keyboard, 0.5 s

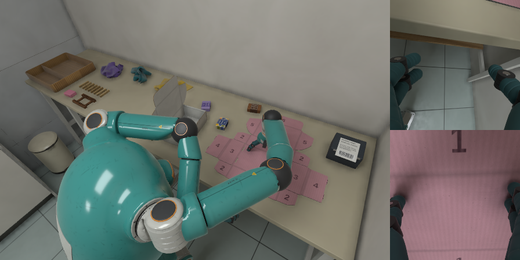R 250 839 629, 1 100 1, 85 0 -52, 126, tips 0 -76 145, 12 75 146, -12 76 146. L 39 859 378, 58 68 45, 76 -25 -60, 89, tips 0 54 145, 12 -52 147, -12 -52 147. Base. Camera 855, -7 71 70, 100 10 0

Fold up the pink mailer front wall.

R> a24 r1 s35 x6 index 0 -1 0 middle 0 -1 1
